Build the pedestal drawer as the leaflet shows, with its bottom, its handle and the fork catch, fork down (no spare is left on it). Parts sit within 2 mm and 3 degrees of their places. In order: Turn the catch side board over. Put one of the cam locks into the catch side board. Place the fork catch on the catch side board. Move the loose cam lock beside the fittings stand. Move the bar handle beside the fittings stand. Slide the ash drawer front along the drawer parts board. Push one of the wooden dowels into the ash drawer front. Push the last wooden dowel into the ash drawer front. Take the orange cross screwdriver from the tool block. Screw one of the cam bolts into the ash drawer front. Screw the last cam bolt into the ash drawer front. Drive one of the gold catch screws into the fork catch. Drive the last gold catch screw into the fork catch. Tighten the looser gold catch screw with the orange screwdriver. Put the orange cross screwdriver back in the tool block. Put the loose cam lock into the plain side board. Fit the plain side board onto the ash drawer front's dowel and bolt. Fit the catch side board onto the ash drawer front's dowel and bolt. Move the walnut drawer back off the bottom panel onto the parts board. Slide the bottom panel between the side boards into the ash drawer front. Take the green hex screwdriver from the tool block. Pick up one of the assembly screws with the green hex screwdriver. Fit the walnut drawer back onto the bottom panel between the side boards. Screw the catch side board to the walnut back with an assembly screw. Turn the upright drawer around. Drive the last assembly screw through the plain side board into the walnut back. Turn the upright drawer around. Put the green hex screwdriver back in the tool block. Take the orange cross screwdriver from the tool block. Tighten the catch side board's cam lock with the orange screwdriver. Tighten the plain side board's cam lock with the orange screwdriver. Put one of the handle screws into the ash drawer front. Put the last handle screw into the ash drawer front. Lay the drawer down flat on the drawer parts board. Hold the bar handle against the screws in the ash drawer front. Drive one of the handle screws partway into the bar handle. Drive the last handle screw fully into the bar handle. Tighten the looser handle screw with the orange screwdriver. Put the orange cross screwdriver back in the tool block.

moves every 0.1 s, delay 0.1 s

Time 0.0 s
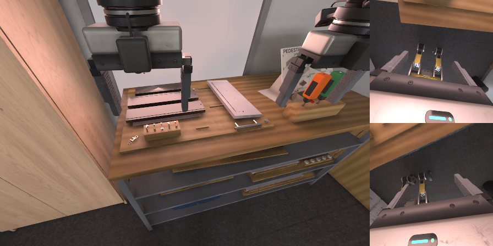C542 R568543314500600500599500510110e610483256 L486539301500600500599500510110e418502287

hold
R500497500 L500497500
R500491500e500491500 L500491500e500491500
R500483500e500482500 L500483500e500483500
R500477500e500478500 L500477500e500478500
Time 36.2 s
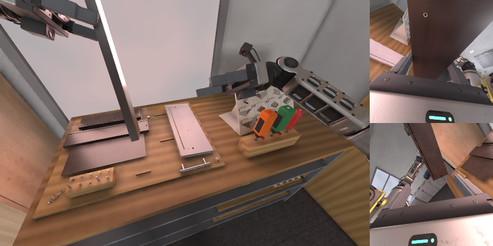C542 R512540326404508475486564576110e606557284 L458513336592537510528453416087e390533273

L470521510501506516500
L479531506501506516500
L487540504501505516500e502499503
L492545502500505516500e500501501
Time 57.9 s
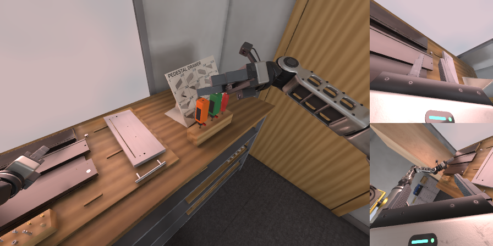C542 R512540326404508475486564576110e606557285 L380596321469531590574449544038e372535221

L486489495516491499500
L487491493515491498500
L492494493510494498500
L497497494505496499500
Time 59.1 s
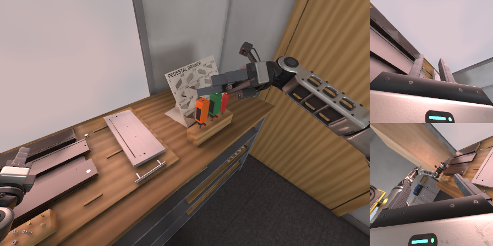C542 R512540326404508475485564576110e606558285 L374591315451505587560430538038e373543219

L484494460515482492500e519538455
L488494465514484493500e522536461
L494496473512487493500e524534468
L495498475511488492500e526531472
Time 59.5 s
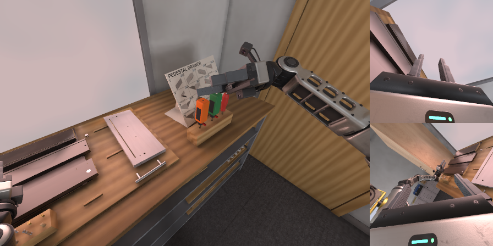C542 R512540326404508475485564576110e606558285 L369589299430495571541415534038e382561199

L495498474510488492500e527527475
L496499473508488491500e527523476
L496500473507488489500e527519478
L496501473506488487500e528517479
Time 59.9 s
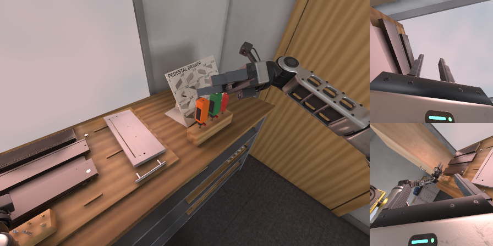C542 R512540326404508475485564576110e606558285 L367588288419497558524408529038e391569191

L496501474505489487500e529516480
L496501474505489487500e530516482
L496500474506489487500e531514485
L496500474506488487500e532514488
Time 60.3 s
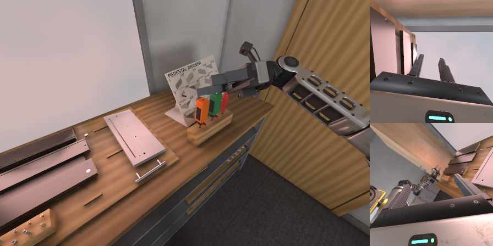C542 R512540326404508475485564576110e606558285 L365588276411510544500403523038e404576182

L497501474505488487500e532514491
L497504477504489487500e529514495
L497507481503491486500e525515500
L498510486502492484500e522517506
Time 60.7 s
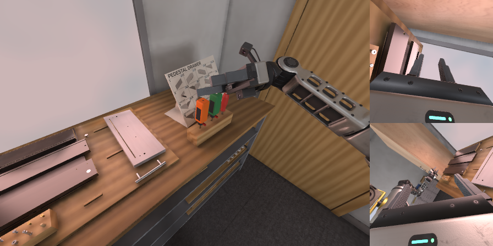C542 R512540326404508475485564576110e606558285 L364590266408526530477404514038e417582178

L498512489501493483500
L498513492500493483500
L499514492500493483500
L499514492500493483500
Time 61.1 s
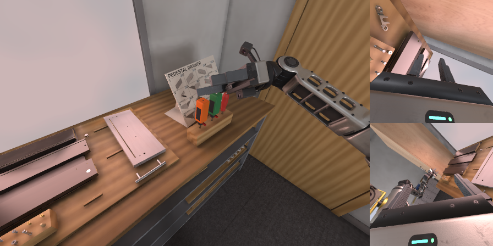C542 R512540326404508475486564576110e606558285 L363596261417552519449414509038e423588182

L499514491500493483500e494504509
L499514492500494483500
L499513492500494483500
L500513492499495483500
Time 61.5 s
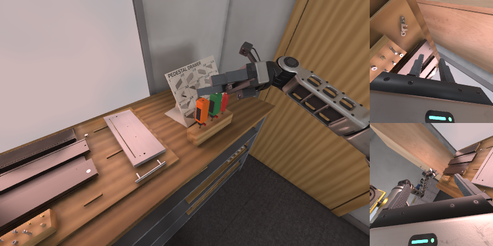C542 R512540326404508475486564576110e606558285 L363602257429570513430428503038e421590186

L501513492498497483500
L501512493498498483500e490501508
L501512493498499482500e488499508
L501512493497499482500
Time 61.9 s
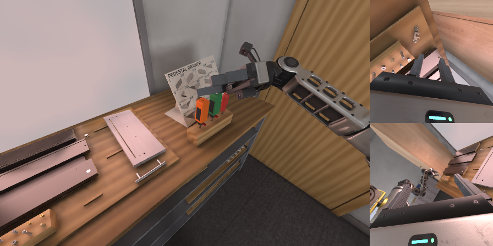C542 R512540326404508475486564576110e606558285 L363607254449586508414449501038e418591190

L501511493497499482500
L501511493497499482500
L501510492498500483500e487495505
L502510492498500483500e484490498
